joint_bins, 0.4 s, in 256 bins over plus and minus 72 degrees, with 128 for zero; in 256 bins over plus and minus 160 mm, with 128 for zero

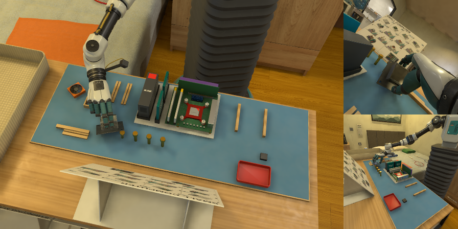R joints 15 50 51 128 -33 -88, 522 -574 63, 61 5 -79, 79 6 61, 72, tips 15 3 124, 24 90 125, 6 91 125, -10 40 66, -21 39 60. Torso joints 454. Base. Camera 1211 -505 1113, -54 12 -83, 15 99 5

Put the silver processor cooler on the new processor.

128 128 128 128 128 128 174 128 132 128 128 124 128 128 124 128 128 128 128 128 128 128 128 128 128 128
